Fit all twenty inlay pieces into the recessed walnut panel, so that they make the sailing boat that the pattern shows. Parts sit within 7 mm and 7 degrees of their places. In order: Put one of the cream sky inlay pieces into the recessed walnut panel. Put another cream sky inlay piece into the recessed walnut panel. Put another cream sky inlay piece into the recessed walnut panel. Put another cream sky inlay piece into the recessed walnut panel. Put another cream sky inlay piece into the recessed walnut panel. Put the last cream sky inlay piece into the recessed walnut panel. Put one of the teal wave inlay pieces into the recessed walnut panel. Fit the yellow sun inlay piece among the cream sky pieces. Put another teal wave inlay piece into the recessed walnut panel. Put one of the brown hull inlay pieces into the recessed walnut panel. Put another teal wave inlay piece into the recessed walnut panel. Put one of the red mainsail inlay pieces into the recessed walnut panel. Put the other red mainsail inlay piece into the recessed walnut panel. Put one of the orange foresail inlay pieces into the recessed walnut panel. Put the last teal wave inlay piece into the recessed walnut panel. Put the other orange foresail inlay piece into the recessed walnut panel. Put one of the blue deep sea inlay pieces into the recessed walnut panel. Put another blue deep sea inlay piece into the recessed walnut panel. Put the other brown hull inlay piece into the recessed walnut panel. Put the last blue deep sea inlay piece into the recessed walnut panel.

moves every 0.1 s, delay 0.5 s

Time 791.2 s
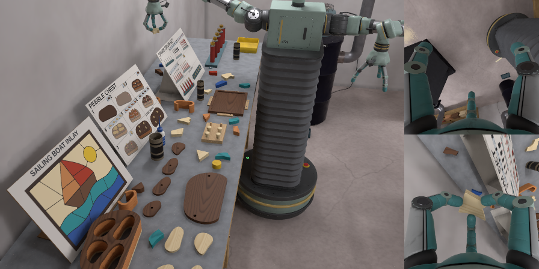C532 R436657763500600500526500404037t500474632i524513633m476513633e492612803 L692681653500600500402500521142t500582647i571459647m429459647e750633690

R543506465500469500500
R547507461500465500500
R549509459500463499500
R550511458499463499500i496499498
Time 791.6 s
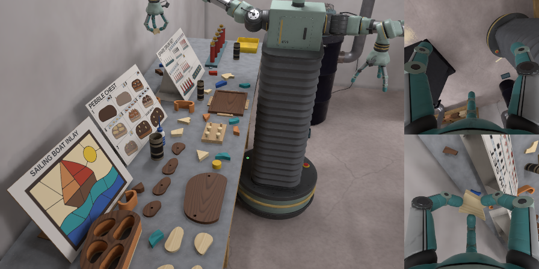C532 R440658760500600500536500407037t500474632i524513633m476513633e493613804 L692681653500600500402500521142t500582647i571459647m429459647e750633690

R548519460499464499500
R546526461499466499500e484521483
R545533462500466499500
R544535463500467499500
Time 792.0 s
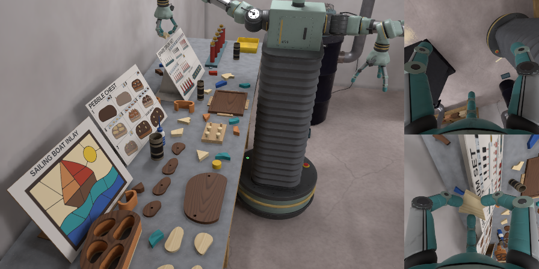C532 R453660748499600501566501425037t500474632i524513633m476513633e492615805 L692681653500600500402500521142t500582647i571459647m429459647e750633690

R544536463500467500500
R544536463499467500500
R545537463499467499500
R544537463500467499500
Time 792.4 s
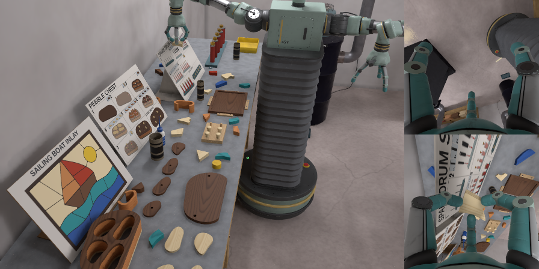C532 R472670731500600500594500466037t500474632i524513633m476513633e487621799 L692681652500600500402500521142t500582647i571459647m429459647e750633690

R544537464500468499500
R544537463500468500500
R544537464499468500500
R543538464499468500500
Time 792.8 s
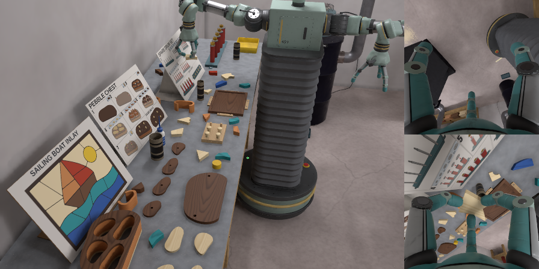C532 R486682719499600500600500502037t500474632i524513633m476513633e480630787 L692681652500600500402500521142t500582647i571459647m429459647e750633690

R542542466499469500500t500502499
R540545467499470500500
R538547469500471500500
R535546471500473500500t500501499
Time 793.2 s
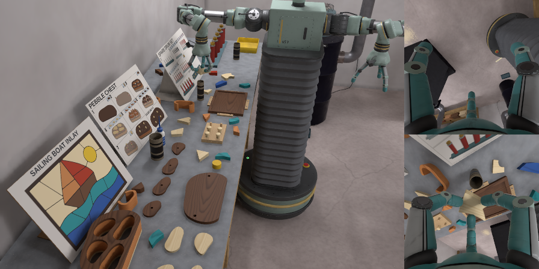C532 R502696705500600501591500542037t500474632i524513633m476513633e476648767 L692681652500600500402500521142t500582647i571459647m429459647e751633690

R530540475500477500500
R525532479499482500500
R517522486499487500500
R511513492499492500500
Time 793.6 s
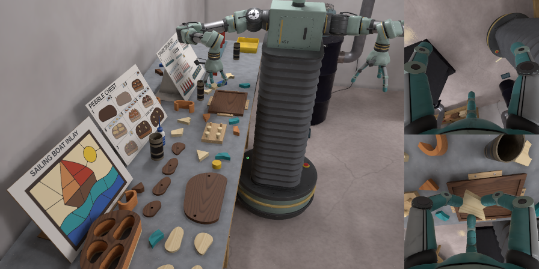C532 R516712692500600500568500573037t500475632i523513633m476513633e479665748 L692681652500600500402500521142t500582647i571459647m429459647e751633690

R505506497
hold
hold
hold
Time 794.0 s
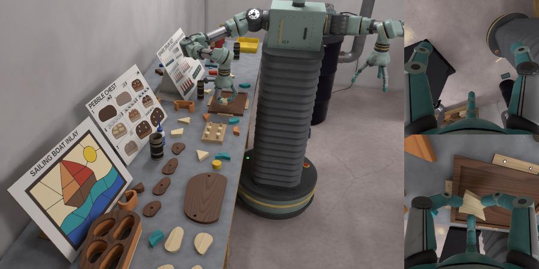C532 R528727683500600501544499590037t500475632i523513633m476513633e484674737 L692681652500600500402500521142t500582647i571459647m429459647e751633690

hold
Rm504500499
hold
R498499502
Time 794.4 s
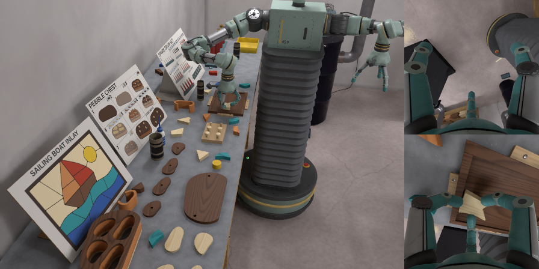C532 R529729681500600500541500591037t500475632i523513633m476513633e485675736 L692681652500600500402500521142t500582647i571459647m429459647e751633690

Rt500501500
Rm504499498
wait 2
R502499500500498500500
R503499500499497500500
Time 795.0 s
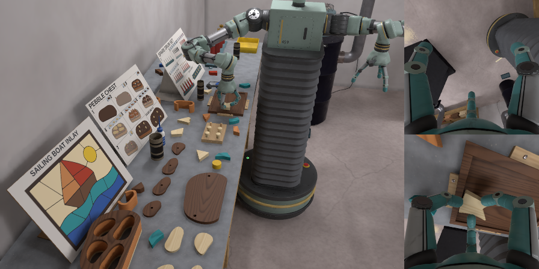C532 R528729682500600500541500591037t500475632i524513633m476513633e485675736 L692681652500600500402500521142t500582647i571459647m429459647e751633690

R504501500499496501500
R503503500498497501500
R503504500499497500500
R501504501
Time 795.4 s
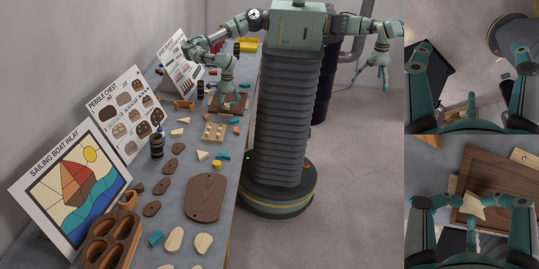C532 R528729682500600500541500591037t500475632i524513633m476513633e485675736 L692681652500600500402500521142t500582647i571459647m429459647e751633690

R501504501500499500500
R500505501
R500504501
R499503500
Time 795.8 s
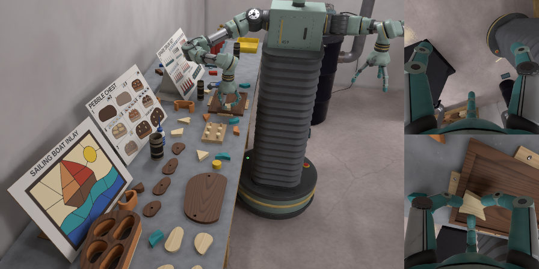C532 R530730681499600499537501593037t500475632i524513633m476513633e485676736 L692681652500600500402500521142t500582647i571459647m429459647e751633690

R499502500
hold
hold
hold
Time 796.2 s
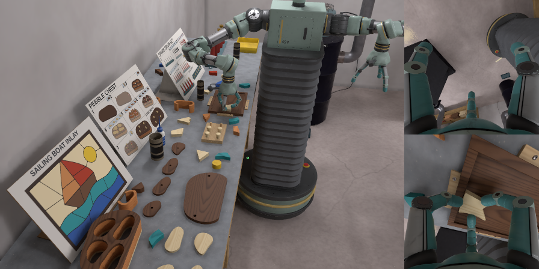C532 R530732681499600499536501593037t500475632i524513633m476513633e486677736 L692681652500600500402500521142t500582647i571459647m429459647e751633690

R499502500
Rm504500499
R499503500
hold
Rm504498499
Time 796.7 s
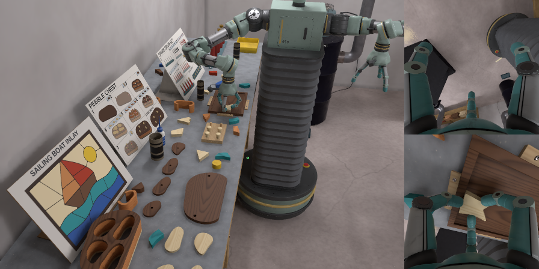C532 R530732681499600499536501593036t500475632i524513633m476513632e486677736 L692681652500600500402500521142t500582647i571459647m429459647e751633690

R500501501
hold
hold
Rm504499499
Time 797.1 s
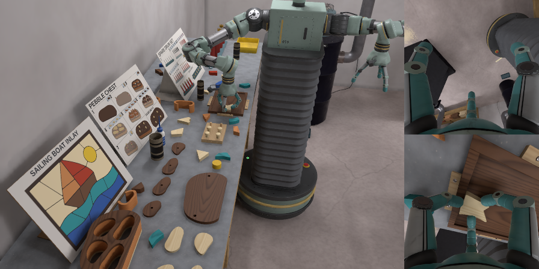C532 R530733681499600499536501593037t500475632i524513632m476514632e486677736 L692681653500600500402500521142t500582647i571459647m429459647e751633690

hold
R499501501
R499502501499500501500
R499503501
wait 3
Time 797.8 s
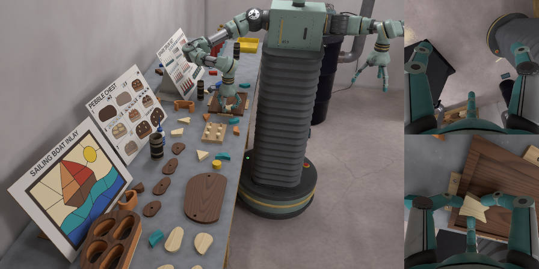C532 R530733681499600499536501593036t500475632i524512632m476513632e486677736 L692681652500600500402500521142t500582647i571459647m429459647e751633690

R500502501500499500500
Rm504500499
hold
R500501501500499500500
hold
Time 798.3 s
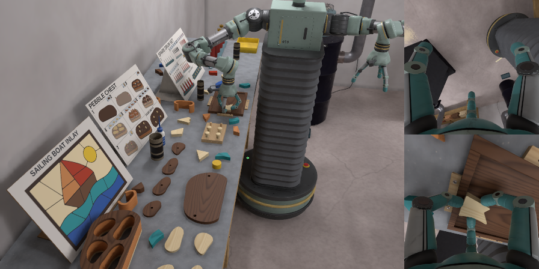C532 R529734680498600498536503593036t500476631i524512632m476513632e486678736 L692681652500600500402500521142t500582647i571459647m429459647e751633690

hold
R500499501500500500500
hold
hold
hold
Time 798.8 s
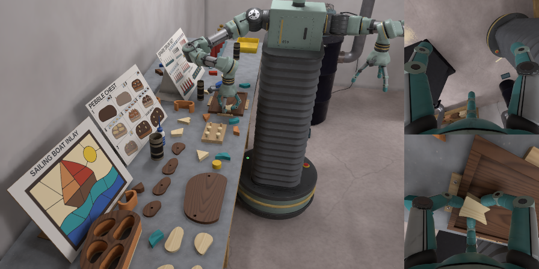C532 R529734680498600498535503594036t500476631i524513632m476513633e486678736 L692681652500600500402500521142t500582647i571459647m429459647e751633690

R500499501
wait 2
Rt500499501m505500499
hold
Ri498499499m502500499
Rt500500499i500501500m499500500
Rt500498500i501501500m498501500
Rt500497500i502502500m497501500
Rm498501500
hold
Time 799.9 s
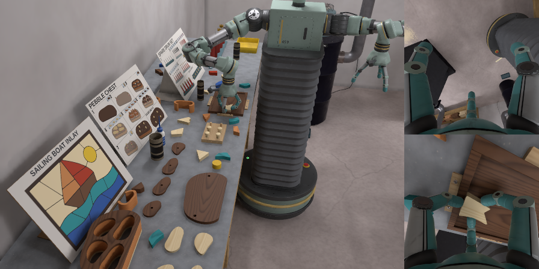C532 R530734680498600498535503594037t500475632i524512633m476513633e486677736 L692681652500600500402500521142t500582647i571459647m429459647e751633690

hold
Rt500499500
R500498501
R500497501m501500500
R500495501t500499501
R500492502t500498501
R500493502
R500495501m500501500
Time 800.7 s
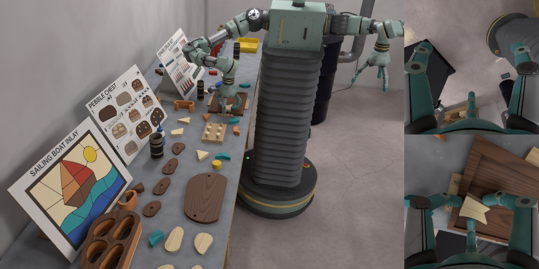C532 R529734680498600498535503594043t500472631i526514633m473514633e486677736 L692681652500600500402500521142t500582647i571459647m429459647e751633690

hold
Ri500501500
hold
hold
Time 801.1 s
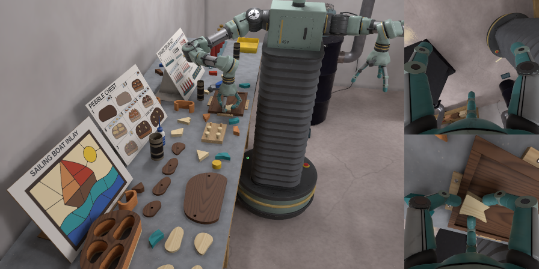C532 R530732680498600498535503594043t500471632i526514633m474514633e486677736 L692681652500600500402500521142t500582647i571459647m429459647e751633690

R500499503501502499500t500497501i502501500m498501500
R501499505502505498500
R500499505502506498500
R500500504
hold
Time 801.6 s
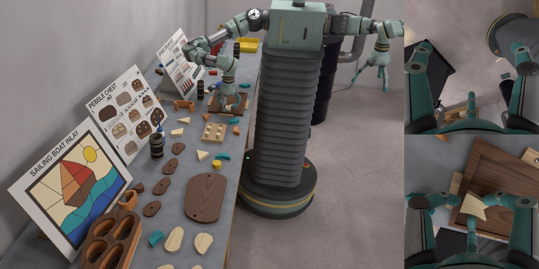C532 R530732680498600498535503594044t500470632i526515633m474515633e486676736 L692681652500600500402500521142t500582647i571459647m429459647e751633690

hold
hold
Rt500505500i496498500m504497500
hold
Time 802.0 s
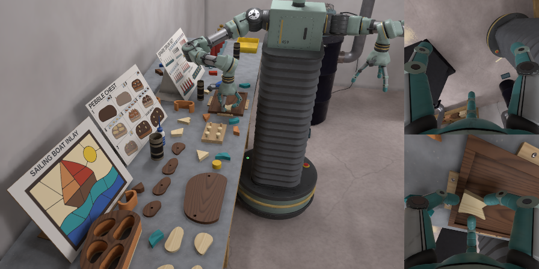C532 R530732682500600500540500592048t500468633i528516633m472516633e486677736 L692681652500600500402500521142t500582647i571459647m429459647e751633690

Ri495497500m504498500
Rt500506500i495497500m505498500
Rt500507500i495497500m505498500
Rt500501499i499499499m501499499
Rt500501498i496498497m504498497
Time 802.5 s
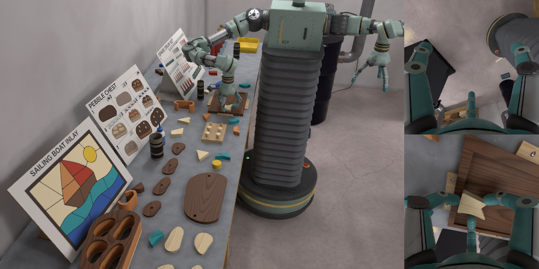C532 R530732682500600500540500592042t500471633i525515633m474514633e486677736 L692681652500600500402500521142t500582647i571459647m429459647e751633690

hold
Ri496499498
Ri496500498
hold
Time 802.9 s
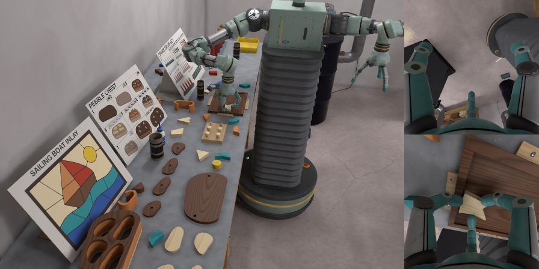C532 R530732682500600500540500592036t500475634i523513634m476514634e486677736 L692681652500600500402500521142t500582647i571459647m429459647e751633690

Rm504499498
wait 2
R499499501
R498499500499499500500
R497499500499498500500
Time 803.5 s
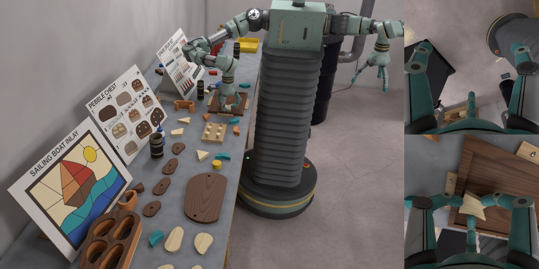C532 R530732682500600500540500592037t500475632i523513633m476513633e486677736 L692681652500600500402500521142t500582647i571459647m429459647e751633690

R497499500499497500500
R497499500m505500498
R498499500500498500500
Rt500500501
hold
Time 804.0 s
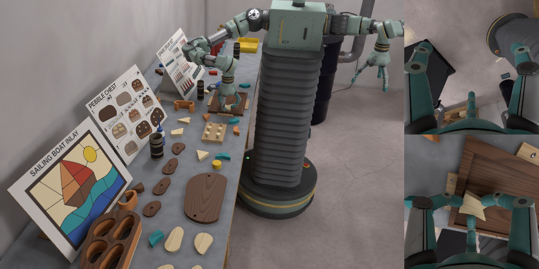C532 R529732681500600499539501592037t500475632i523513633m476513633e485677737 L692681652500600500402500521142t500582647i571459647m429459647e751633690

R500500501t500501499i496498498m503498498
hold
hold
Rm504499499
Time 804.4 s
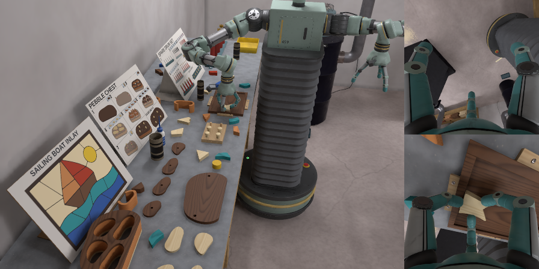C532 R528732681500600499537501593037t500475632i524513633m476513633e485676737 L692681652500600500402500521142t500582647i571459647m429459647e751633690

Ri497499499
Rm503499499
Rt500501500i499500500m501500500
Rt500499500i501500500m499500500
Rt500497500i502501500m498501500
R500499501t500496500i503502500m497502500
hold
Rt500498500m499501500
hold
Rt500499500
R500497501
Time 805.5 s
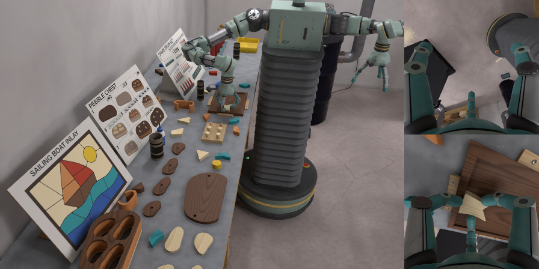C532 R528732681500600499536501593041t500472632i525514632m474514633e485676737 L692681652500600500402500521142t500582647i571459647m429459647e751633690

R500494501m500501500
R500491501
R500491501
R500493501
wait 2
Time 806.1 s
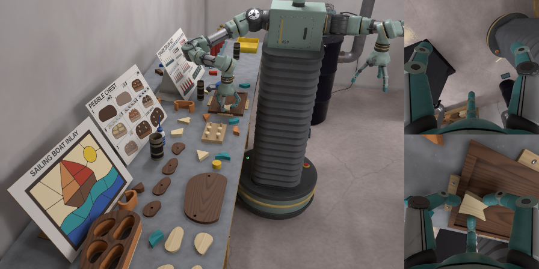C532 R528732681500600499536501593044t500470632i527515633m473515633e485676737 L692681652500600500402500521142t500582647i571459647m429459647e751633690

hold
hold
hold
hold
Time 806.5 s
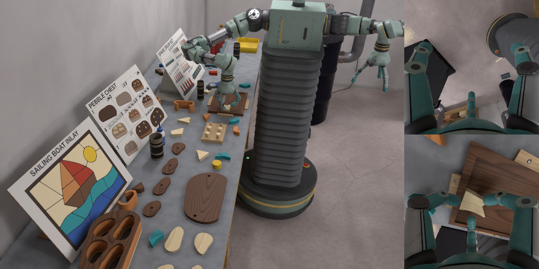C532 R529729681500600499536501593045t500470632i527515633m473515633e485675737 L692681652500600500402500521142t500582647i571459647m429459647e751633690

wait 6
R499491501500502500500 L499499500500495500500t500496500i496502500m504502500
R497481501500506500500 L499499499500488500500t500488500i489506500m511506500
R493465500500515500500 L498499496500475500500t500488500i490506500m510506500
R490453500500525500500 L497499495500464500500t500490500i491506500m509506500
R486442499500534500500 L495498493500456500500t500494500i491506500m509506500
R484437499500539500500e493467494 L495498493500453500500t500495500i490505500m510505500
R483434499501542499500e492459495 L496499494500457500500t500495500i490505500m510505500
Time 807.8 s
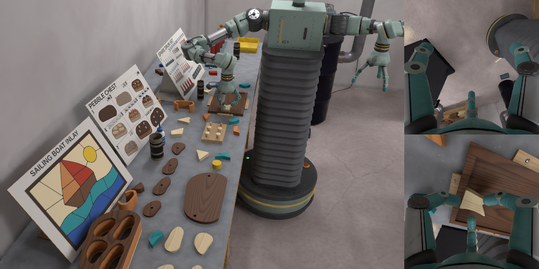C532 R528727681500600499539501592045t500470632i527515633m473515633e484674736 L692681652500600500401500515136t500576647i566462647m434462647e750633690

R482433499501542499500e493453495 L497499495499464500500t500494500i490505500m510505500
R482434500501542500500e494451497 L498499497499474500500t500492500i490506500m510506500
R483434500500542500500e496451498 L498499498500483500500t500492500i490506499m510506499
R483434499500543500500e499451499 Lt500491500i490506495m510506495e498501496
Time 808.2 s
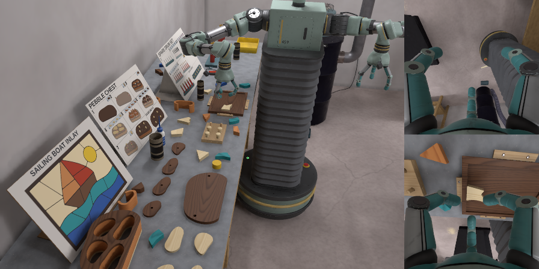C532 R524708680500600499570501571045t500470632i527515633m473515633e482665735 L691681649500600500406500466109t500565647i553469647m447470647e749633687

R483433499500543500500e501450500 L500498501500497500500t500492499i490506490m510506490
R482433499500543500500e504450499 Lt500492500i490506488m510506488
R482434499500542500500e506449501 Lt500489494i496502494m504502494
R483435499500541500500e509448501 L500499501t500488492i498502496m502501496
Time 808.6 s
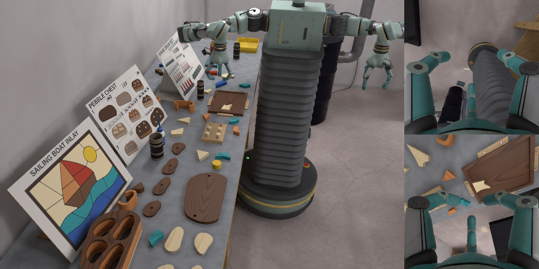C532 R517685680500600500596500526045t500470632i527515633m473515633e479648735 L690681648500600500424500434085t500556647i541476647m459476647e748634685

R484438499500539500500e511448503 Lt500489489
R486446500500534500500e512454503 Lt500492496i496502498m504502498
R489455500500528500500e512461503 Lt500493500i489506494m511506494
R492468501500520501500e510472502 Lt500502502i500499500m500500499
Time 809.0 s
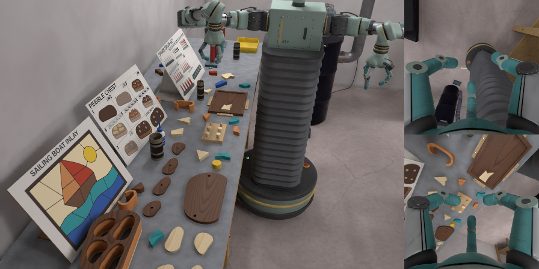C532 R510658679500600500594500467045t500470632i527515633m473515633e480630736 L689681648500600500426500432057t500542643i529483635m471483635e748634685

R495479501500512501500e507482501 Lt500501496
R498490501500506501500e504491499 Lt500501496i506497502
Lm497499501
R500498501 Lt500499499
